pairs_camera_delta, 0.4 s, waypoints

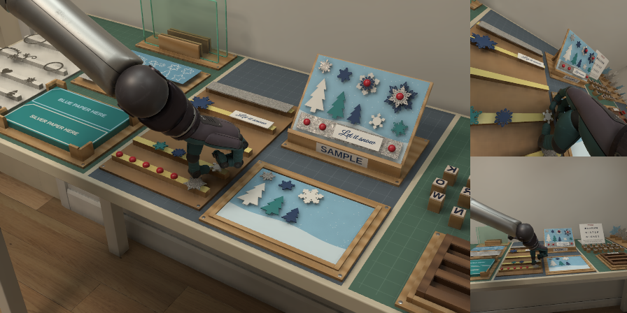R -29 26 1061, 6 80 60, 89 -32 33, 17, tips 17 24 106, 17 70 107, 6 43 74, -10 40 66, -21 40 59. Base. Camera 644, -2 -81 -58

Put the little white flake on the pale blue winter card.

position x=+0 y=+1 z=+1 rotation rx=-0.1 ry=+0.0 rz=+0.1 grip=-7 thumb thumb_x=+0 thumb_y=+5 thumb_z=+0 index index_x=+0 index_y=-6 index_z=+0 middle middle_x=+0 middle_y=+0 middle_z=+0 ring ring_x=+0 ring_y=+0 ring_z=-1 little little_x=+0 little_y=+0 little_z=+0 | base forward=+0 left=+0 turn_left=+0.0
